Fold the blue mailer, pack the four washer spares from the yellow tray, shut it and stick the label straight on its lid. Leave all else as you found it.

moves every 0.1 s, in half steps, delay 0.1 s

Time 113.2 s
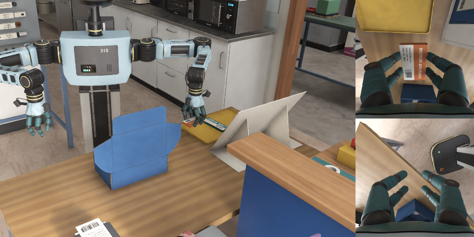C527 R368685573500600501515499599028t519478631i519522631m481522631r481478631e302634611 L523693619500600500563500422044t519528630i519468631m481469631r481529631e534630694

L374496413498506500500
L374498413499506502500e489514367
L376500412499506502500
L381500407498506500500
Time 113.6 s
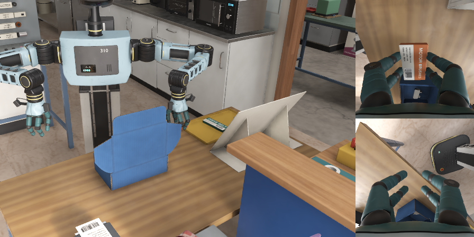C527 R368685573500600500515499599028t519478631i519522631m481522631r481478631e302634611 L504692605500600500560500420044t519528630i519468631m481469631r481529631e535634674

L386500402498506500500
L391502397498506500500
L396506391498506500500
L403516394498506500500
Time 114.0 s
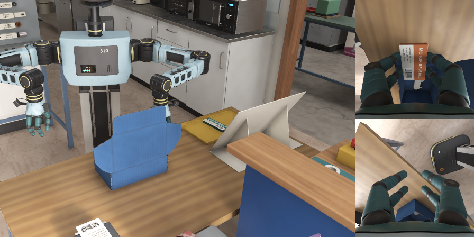C527 R368685573500600500515500599028t519478631i519522631m481522631r481478631e302634611 L486693589500600500558500418044t519528630i519468631m481469631r481529631e529635653

L424550413498506500500
L447588441
L472620468
L488634486
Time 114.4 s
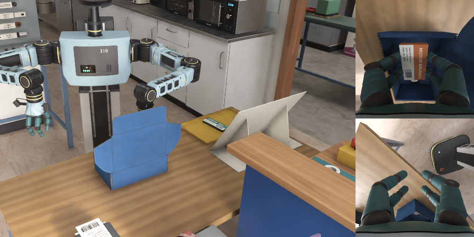C527 R368685573500600501515499599028t519478631i519522631m481522631r481478631e302634611 L473699575500600501555501417044t519528630i519468631m481469631r481529631e518639637

L499618496
L502590501t500485496i500526493m500526492r500476493
L503554503t500495499i500509498m500509498r500492498
L503528503t500501500i500499500m500499500r500501500
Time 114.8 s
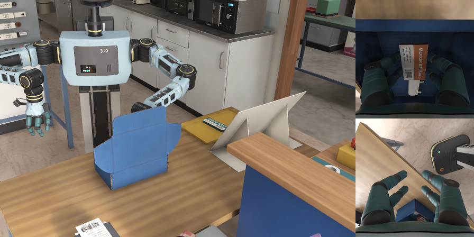C527 R368685573500600500515499599028t519478631i519522631m481522631r481478631e301634611 L471717573500600501555501416044t519528630i519468631m481469631r481529631e514646634

Lt500503500i500497500m500497500r500503500
Lt500505500i500495500m500495500r500505500
Lt500507500i500494500m500494500r500506500
Li500497500m500494500r500506500
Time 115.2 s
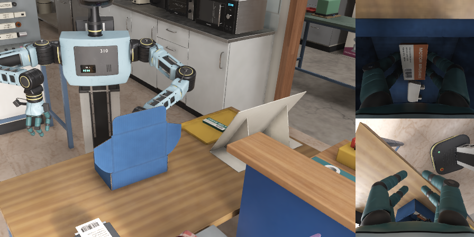C527 R368685573500600501515499599028t519478631i519522631m481522631r481478631e301634611 L472720573500600500555500416051t519532630i519465631m481466631r481532631e514648635

Li500499500m500495500r500503500
Li500501500m500496500
Lm500498500
Lm500502500
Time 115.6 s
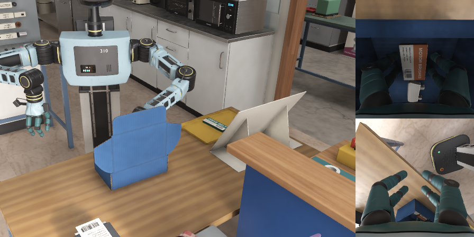C527 R368685573500600501515499599028t519478631i519522631m481522631r481478631e302634611 L472720573500600500555500416059t519537630i519462631m481461631r481537631e514648635

hold
Lm500503500
Lt500500501i500502501
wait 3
L500456502e506476499
L502412501
L506374507498498500500
L512366518500492500500t500506499i500493499m500494500r500506500
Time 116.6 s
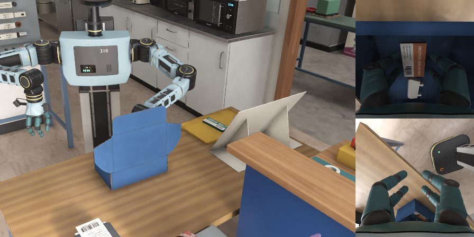C527 R368685573500600501515499599028t519478631i519522631m481522631r481478631e302634611 L472716573500600500555500416057t519537631i519464632m481463631r481537631e514645635

L535390543500480500500r500507500
L560424570502466500500
L582458592502454500500t500502500m500497500
L593480605502446501500i500498500
